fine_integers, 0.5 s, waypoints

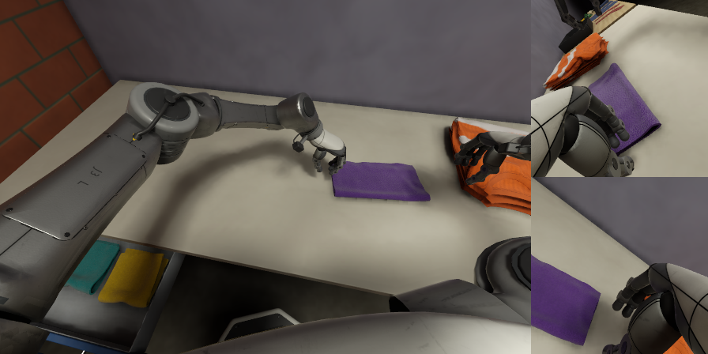R 373 -592 1002, -1 0 -100, 91 -41 0, 46, tips 14 20 134, 25 82 135, 6 82 135, -11 82 131. L 534 -303 890, -1 -3 -100, 28 96 -3, 20, tips 16 -33 134, 25 -69 136, 6 -69 136, -11 -69 131. Base. Head -12 52. Camera 128 -20 1436, 60 -13 -79, -21 -98 0
37288,-59152,100243,-26391,-17015,78,4552,1352,1993,13430,2498,8163,13502,639,8165,13513,-1148,8234,13110,53410,-30271,88956,-4492,-31045,417,1996,1566,-3290,13404,2462,-6923,13578,645,-6888,13567,-1103,-6919,13139,0,0,0,-2092,9073

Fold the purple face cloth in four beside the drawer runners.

37278,-59157,100242,-26389,-17018,71,4531,1342,2056,13430,2496,8171,13501,637,8177,13515,-1146,8245,13110,52486,-35962,86307,-4841,-33071,930,1992,1551,-3301,13402,2475,-6999,13539,644,-6894,13582,-1105,-6912,13141,0,11,0,-2067,9077
